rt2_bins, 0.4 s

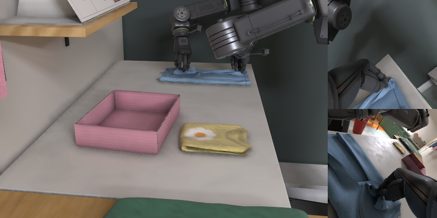R 552 -73 41, 2 -5 -100, -41 91 -5, 0, tips 11 41 103, 18 37 104, 3 46 108, -11 38 102, -24 40 91. L 347 -162 26, 5 -28 -96, -18 94 -28, 0, tips 12 -34 105, 19 -44 106, 3 -42 106, -11 -38 102, -23 -40 92. Base. Camera 195 1299 429, 29 -88 -37, -95 -31 -1

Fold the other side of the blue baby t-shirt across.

0 128 129 126 128 128 128 255 128 128 128 128 128 128 128 128 128 128 128 128 128 128 128 129 123 127 128 128 128 255 128 128 128 128 128 128 128 128 128 128 128 128 128 128 128 128 128 128
